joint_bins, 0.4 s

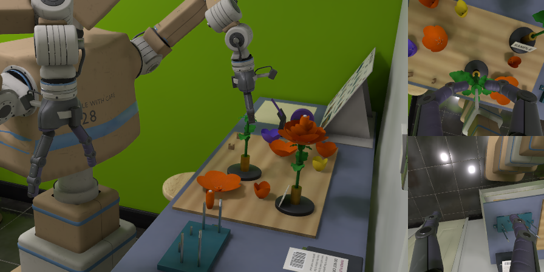R joints 164 40 -137 108 -84 47 48, 332 -364 235, 0 0 -100, 0 100 0, 126, tips 0 -74 146, 0 74 147. L joints 144 27 -124 109 -71 27 -76, 416 268 173, 18 10 -98, 49 -87 1, 26, tips 0 22 130, 0 -20 131. Torso joints 387. Base. Camera 963 -981 651, -45 81 -36, 87 50 4

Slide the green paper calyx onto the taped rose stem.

128 128 128 128 128 128 128 255 128 128 128 128 128 128 127 128 128 128 128 127 128 46 128 128 128 128 127 128 128 128 128 128
